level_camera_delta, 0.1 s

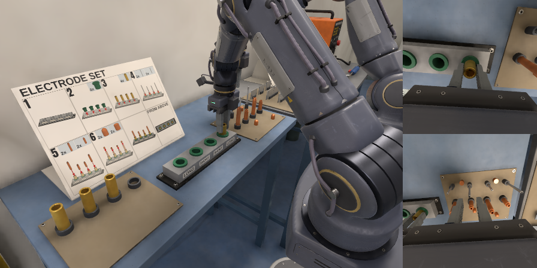R 128 307 905, 0 100 0, 63 0 77, 26. L 72 387 712, 1 100 0, 64 0 77, 25. Base. Camera 448, 0 50 86, 100 0 0

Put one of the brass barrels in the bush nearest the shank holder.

R500500500500500500500 L500500500499500501517 B500500500
